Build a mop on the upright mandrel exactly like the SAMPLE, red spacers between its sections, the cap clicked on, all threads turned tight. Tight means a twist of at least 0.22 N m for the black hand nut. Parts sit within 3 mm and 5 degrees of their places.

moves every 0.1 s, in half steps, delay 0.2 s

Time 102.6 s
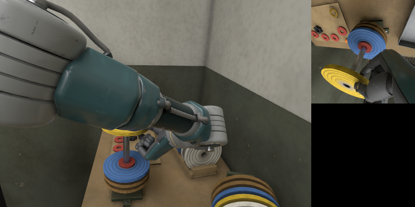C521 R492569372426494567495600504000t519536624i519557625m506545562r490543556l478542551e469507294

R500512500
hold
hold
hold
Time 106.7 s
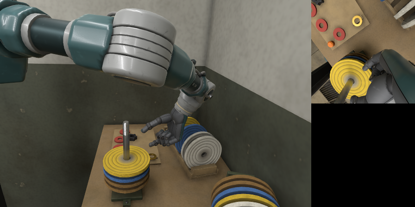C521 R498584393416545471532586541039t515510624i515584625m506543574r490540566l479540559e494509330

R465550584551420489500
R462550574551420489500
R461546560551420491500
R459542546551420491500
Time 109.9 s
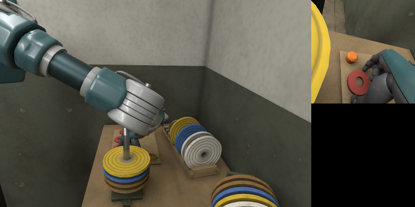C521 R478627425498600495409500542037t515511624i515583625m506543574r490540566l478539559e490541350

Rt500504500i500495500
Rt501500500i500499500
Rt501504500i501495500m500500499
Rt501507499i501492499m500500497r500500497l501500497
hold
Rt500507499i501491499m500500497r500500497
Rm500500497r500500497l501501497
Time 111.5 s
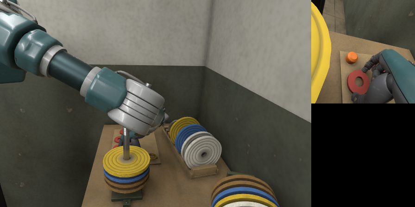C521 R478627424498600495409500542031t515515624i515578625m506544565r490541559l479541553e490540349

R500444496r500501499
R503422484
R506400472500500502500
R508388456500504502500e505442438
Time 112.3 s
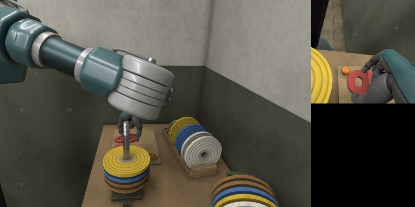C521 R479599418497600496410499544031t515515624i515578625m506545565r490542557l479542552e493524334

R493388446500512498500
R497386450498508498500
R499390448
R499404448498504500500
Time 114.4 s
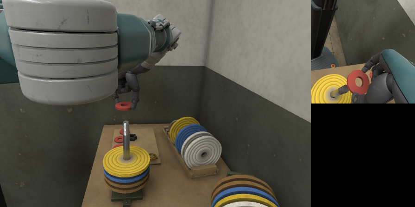C521 R480554387497600496418500557031t515515624i515578625m506545565r490542557l479542552e477506302

R498528502
R496520506
R496518506500500500500
R498520504
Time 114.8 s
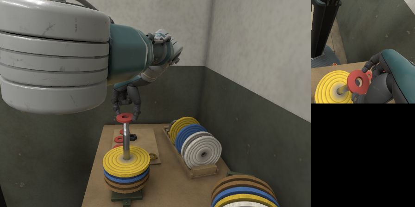C521 R481561384497600496418500557031t515515624i515578625m506545565r490542557l479542552e475507300

R498524502496500502500
R500530504490500507500e517506519
R500538506481500513500e530508536
R504552508471500520500
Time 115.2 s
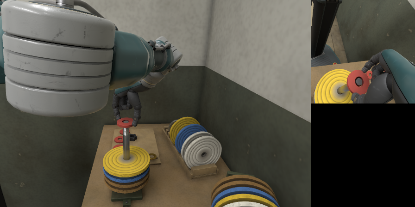C521 R481566385497600495418500557031t515515624i515578625m506545565r490542557l479542552e476508301

R504568508463500524500
R502574508465500524500
R502570506471500518500
R500560504483500511500
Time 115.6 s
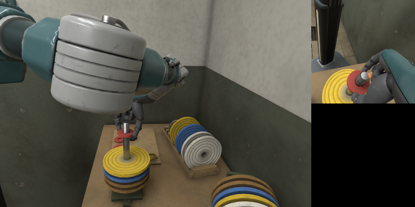C521 R482574385486597480418500557031t515515624i515578625m506545565r490542557l479542552e484512312

R498552502
R498542500
R498534500500500498500
R498524502
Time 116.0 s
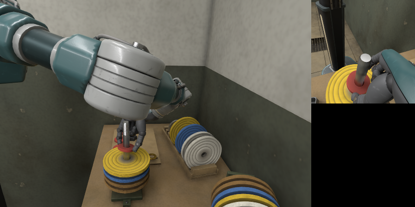C521 R482589385474590464418499557031t515515624i515578625m506545565r490542557l479542552e489519321

R498514502e502500504
R498506500e502496502
hold
hold
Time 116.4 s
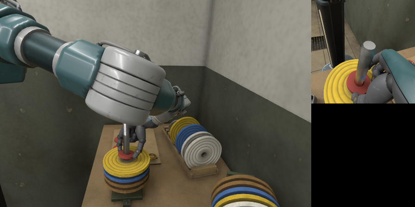C521 R482594385475590464418500557031t515515624i515578625m506545565r490542557l479542552e489521322

hold
Rt500504500i500496500
R498496502t501500500i500499500
Rt500499500i500501500
R498494502t500498500i500501500
R500488506t499497500i500502500
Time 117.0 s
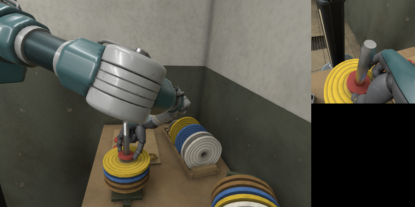C521 R482595385475590464418500557032t515514624i515579626m506545565r490542557l479542552e489520322

R505480510t500498500i500503500m500499504r500499504l500500502
R511468523m500500506l500500503
R516462529m500500506l501498505
R513472523m500500505r500500502
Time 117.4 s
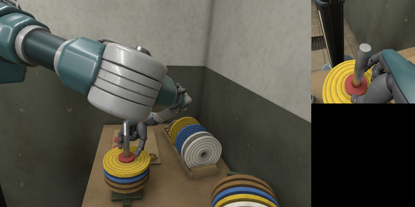C521 R483592387475590464418500557035t515512624i515581626m506544567r490541560l478541553e489520323

Rr500500502l500499502
Rm500500502r500500502l500500502
R496498500m500500501r500500502
Rr500500502
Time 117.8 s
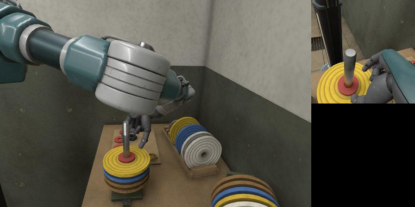C521 R485587390475590464418500557036t515512624i515582626m506544573r490541562l479540557e491519326

Rr500500502l500499501
R498498502t500503500i500497500r500499502
R504492508t500509500i500492500
R513484515502504496500t500512500i500488500
R541478524509514486500t500511500i500488500
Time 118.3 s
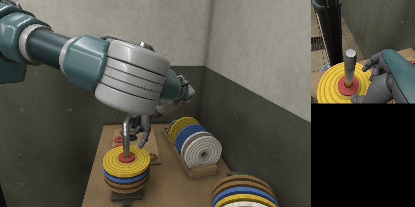C521 R485587390475590464418500557033t515513624i515580626m506544574r490540566l478539559e491519325

R567480528517526475500t500510500i500489500
R591492525524538463500t500507500i500494500e486480463
R601504519529546453500t500503500i500496500e479480451
R605504524533546450500t500499500i500497499
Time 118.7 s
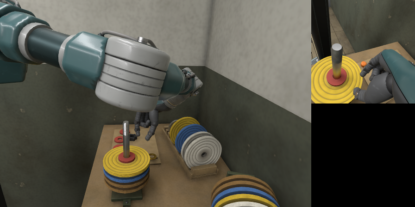C521 R493584395480594471423503564015t515526624i515567626m506544574r490540566l478539559e491517325

R605496530533542450500t500504499i501493498m500500499r500500499
R604488532535540452500t500501500i500499500m500500501r500501500
R604484532535538454500t500503500i500498500m500500501
R593496523530532460500t500507498i501494498m500500498r500500498l501501498
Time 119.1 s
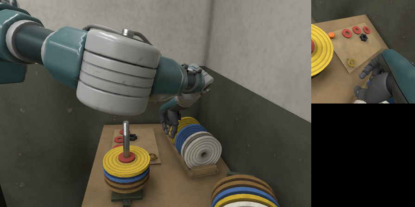C521 R519584401510599496452508587007t515530624i516560624m506544573r490540566l478539559e487515317

R575510520522526467500t499500500i500502500m500499500r500499500l501500500e496506496
R547522513513516479500m500500501l500500501
R526520509t500496501r500500501
R508516504502502496500
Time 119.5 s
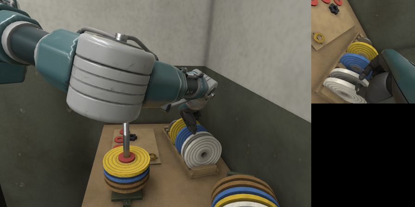C521 R538584406535593509473501596003t515533623i516559624m506543574r490540565l479539559e485516314

hold
hold
hold
hold
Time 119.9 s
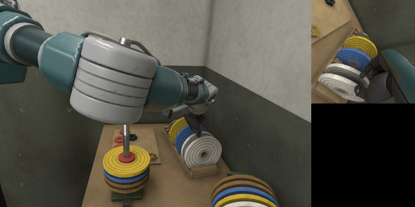C521 R540587406538592510474500597007t515531624i516563625m506544575r490540566l478539560e486517315

R502508500
R506516498
R508520500
R506518500
R508522502
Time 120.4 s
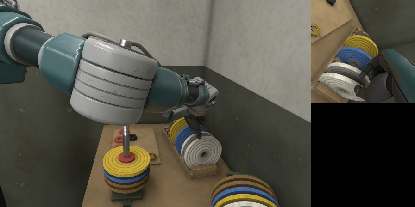C521 R541588406537592510474500597007t515531624i516563625m506544575r490540566l478539560e486518316

R510528505
R510528507
R508522504
R502512502
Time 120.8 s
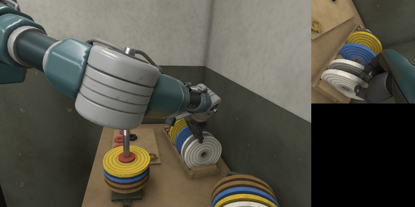C521 R543593406537592510474500597007t515531624i516563625m506544575r490540566l478539560e487520318

hold
hold
hold
hold
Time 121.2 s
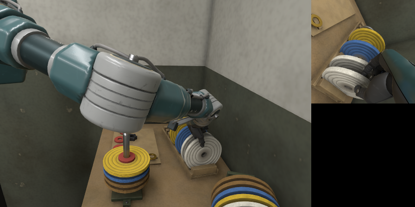C521 R545597407538592510474500597007t515531624i516563625m506544575r490540566l478539560e487522319

hold
R496496502
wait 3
Rt500504500i500497500
hold
Rt500504500i500496500
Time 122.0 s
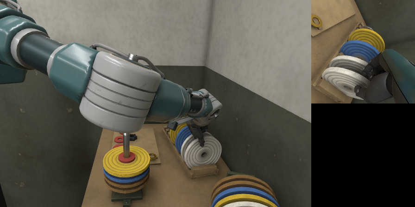C521 R544596407538592510474500597007t515531624i516563625m506544575r490540566l478539560e487522319

Rt500504500i500496500
Ri500498500
Rt500504499i501496499m500500499
Rt501513495i502486495m500500497r500500497l500500498
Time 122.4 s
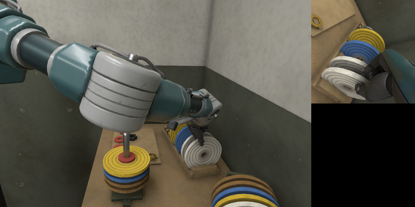C521 R544596407538592510474500597002t515534624i516559625m506544575r490540566l478539560e487522319

Rt502522491i504478490l501500497
R498494502t503523490i505477489m500500497r500500497
R496488502t502524490i504476489m500500497r500500497l501501497
R496476500i504477490m500500497r500500497
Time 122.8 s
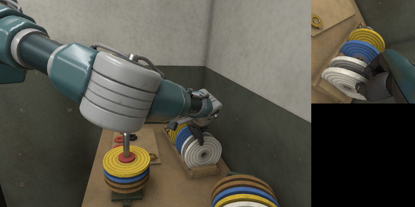C521 R544596407538592510474500597000t515536624i517557625m506544572r490540563l479539557e487522319

R496466500m500500497r500500497l500500498
R496452500m500500497r500500497l500500498
R494442502
R494430496496506504500t502523490m500500497r500501498l500501498e501466490
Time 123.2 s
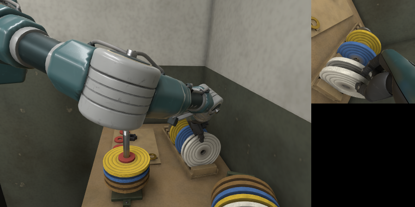C521 R544592407538592510474500597000t516537624i518557625m506544568r490540560l479540555e487521318

R491422489489518511500e502458492
R485420483483536523500t505523491i502476489m500500497r500501498l500501498e506452498
R479424475476558537500
R480432471474574545500
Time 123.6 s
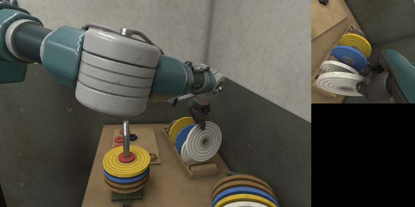C521 R543578405533594504482503598000t514537624i518557625m506544565r490541558l479541552e487514316

R478440471475582549500t505523490m500501499r499502499l500501499
R475448473479584549500
R473448475483586549500
R469448480485588547500
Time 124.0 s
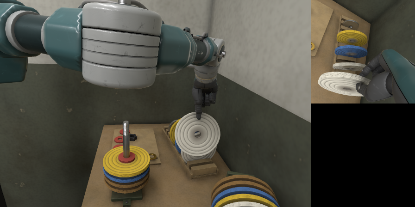C521 R538565398498598480528520594000t514537624i518557625m506545563r490542556l478542551e488506317

R465448486484590543500
R458450490482590543500
R452450493482588543500t506523490
R448456491481586547500e498472500
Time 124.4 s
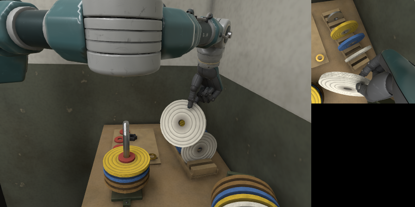C521 R532556395460590483563540566000t514537624i518557625m506545563r490543556l478542550e489502318

R443464485479584553500
R439478475483580559500
R434494462488574565500
R427514446498568572500
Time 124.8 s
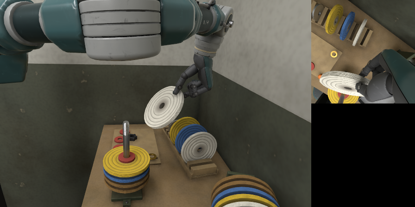C521 R521547393430571507571569517000t515537624i518557625m506545563r490543556l478542550e488498317

R419530434510564577500
R418542427520558571500
R422548430527548558500t506523490
R435544442524534539500
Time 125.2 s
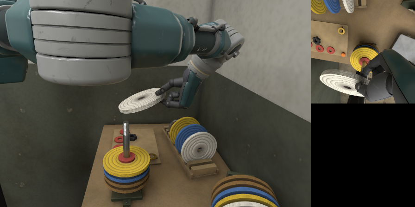C521 R506547385416533543531594489000t516537624i518557625m506545563r490543556l478542550e480502306

R454534463515518523500
R475520483507508510500
hold
hold
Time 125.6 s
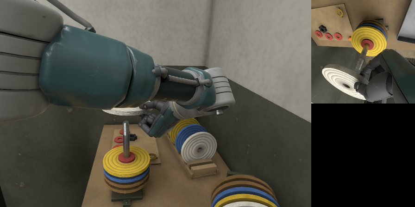C521 R494554374425500566500600500000t518536624i518557625m506545563r490543556l478542550e466505292

R496498500
hold
R496500500
R496514496502500502500t501524490i503477489
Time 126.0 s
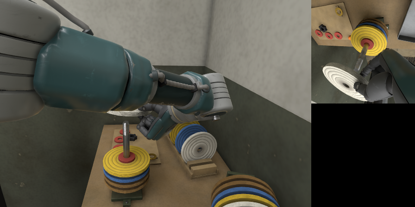C521 R493555373426498567499600501000t519536624i518557625m506545563r490543556l478542550e465505291

R496528492504500504500
R496538492
R498538494504500502500
R496532498
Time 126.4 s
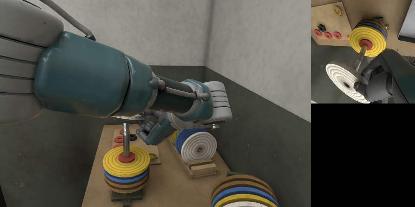C521 R493559372426496567497600503000t519536624i516557625m506545563r490543556l478542550e465506292

R496526500
R494520502
R494518502
R492514504t500524490
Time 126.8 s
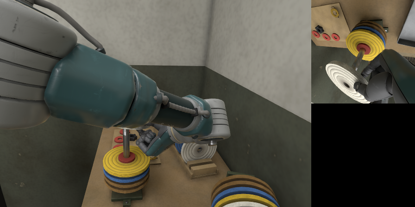C521 R493566371426495567496600504000t519536624i516557625m506545563r490543556l478542550e467507293

R492512504
R496514502
R498516502
R498512502
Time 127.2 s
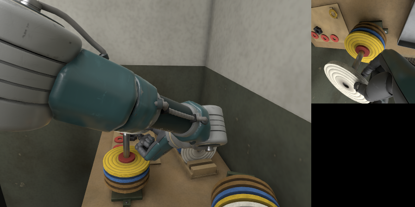C521 R492569371426495567496600504000t519536624i516557625m506545563r490543556l478542550e468508294

Rt500524490
hold
hold
hold
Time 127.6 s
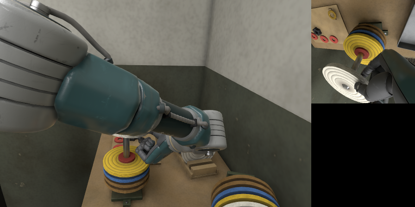C521 R492571372426495567496600504000t517536624i516557625m506545563r490543556l478542550e469508294

R496510500
R496524500
R498540502496500498500
R498548502494500494500e515504513
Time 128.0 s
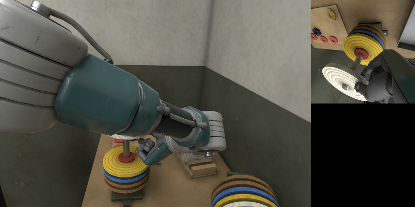C521 R492572371426495567496600504000t517536624i516557625m506545563r490543556l478542550e469508294

R498552502493500490500
R496550502493500490500
R496548502490500491500
R496542502492500492500t500524490
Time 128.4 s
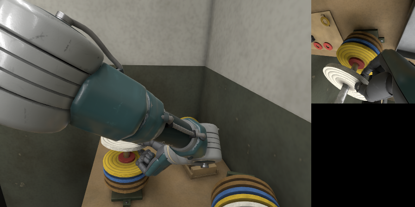C521 R492582372426501567501600500000t517536624i516557625m506545563r490543556l478542550e471510297

R496534502494500494500
R496528502496500494500
R496520502
R496512502498500498500
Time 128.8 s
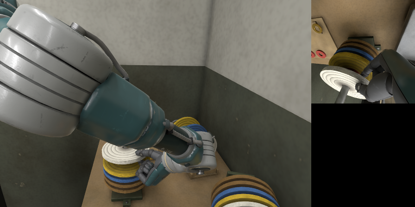C521 R492591372426507567505600495000t515536624i516557625m506545563r490543556l478542550e473512299

R496506502
hold
hold
hold
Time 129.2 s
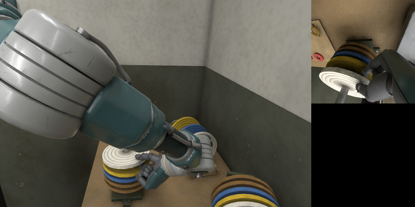C521 R492594372426509567507600494000t514536624i516557625m506545563r490543556l478542550e474512299

R496496502t501512496i502488496
Rt500499500i500499500
R498494500i500501500
R502494498t500499500i500501500
R508494492t500499500i500502500
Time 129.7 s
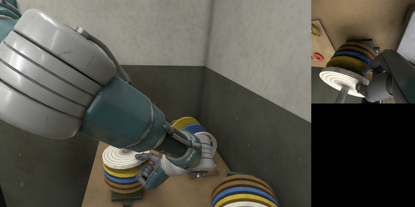C521 R492593372426509567507600494000t514536624i516558625m506545563r490543556l478542550e474512299

R515494485t500498500i500502500
R523488475t500492500i499508499m500498503r500499504l500498503
R533484474500498500500t500487500i499514500m500499504l500499503
R542480494494486494500t501483500i500517500m500499507r500497504l501498506
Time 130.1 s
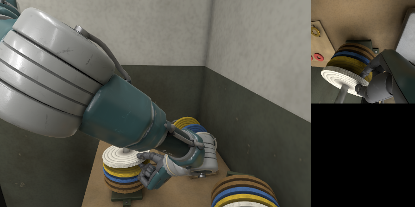C521 R494592370426509567507600494004t514533624i516561626m507545563r490543556l478542550e474512299

R547480529491470483500t501483500i500516500m500500506r500499505l501499503
R544488576488448469500m500500506r500499505e568500580
R534498614488430459500m500500504r500500504l500500502
R517506635493420454500
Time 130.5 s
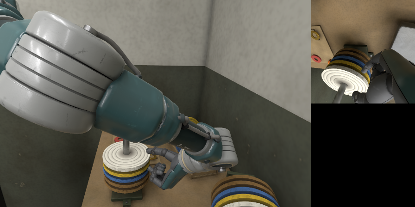C521 R502589368421515559512599492030t515516624i515579626m507543570r490540561l478540556e477512303

R497510636500418454500r500500502
R473512629508416456500r500500501l501500502e545496603
R457512622516414459500m500500501e535496596
R440514615520414463500e527496590
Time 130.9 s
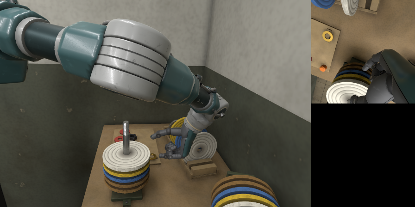C521 R507591391410542512542591502039t515510624i515584625m507543574r490540566l478540558e492512325

R430516610524416467500
R420516606528416469500
R414516602534416472500
R413520597537416474500e505514564
